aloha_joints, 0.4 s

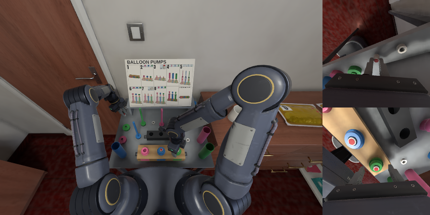R joints -23 36 10 131 -42 43 11, 274 -94 88, -8 -15 -98, 87 -50 0, 70. L joints 10 61 -13 60 7 68 42, 568 283 28, -16 -29 -94, 87 -50 0, 16. Torso joints 516. Base. Camera 49 0 744, 63 0 -78, 0 -100 0
[0.168, 1.073, -0.231, 1.043, 0.119, 1.183, 0.733, 0.15, -0.399, 0.625, 0.166, 2.284, -0.735, 0.744, 0.194, 0.64, 0.516, 0.000, 0.000, 0.000]

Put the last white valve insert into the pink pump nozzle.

[0.161, 1.055, -0.233, 1.042, 0.118, 1.206, 0.739, 0.00, -0.395, 0.597, 0.184, 2.282, -0.709, 0.773, 0.172, 0.64, 0.516, 0.000, 0.000, 0.000]
